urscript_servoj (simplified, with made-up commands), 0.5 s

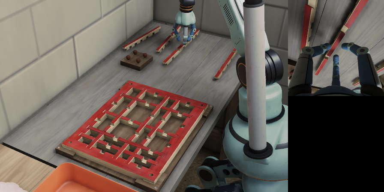R joints 42 32 85 9 54 133, 401 -375 48, 1 0 -100, -100 1 -1, 34, tips 0 -25 147, 22 13 147, -21 12 146. Torso joints 166. Base. Camera -245 1161 889, 40 -71 -58, -87 -49 0
servoj([0.7374, 0.5647, 1.4847, 0.1646, 0.9467, 2.3280])
rq_move(194)
set_thumb([0.000, -0.025, 0.147])
set_index([0.022, 0.013, 0.147])
set_middle([-0.021, 0.012, 0.146])
set_torso([0.166])
set_base([0.000, 0.000, 0.0000])

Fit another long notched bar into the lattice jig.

servoj([0.7314, 0.6023, 1.5018, 0.1707, 0.8918, 2.3224])
set_middle([-0.022, 0.013, 0.147])
set_base([0.000, 0.000, 0.0001])
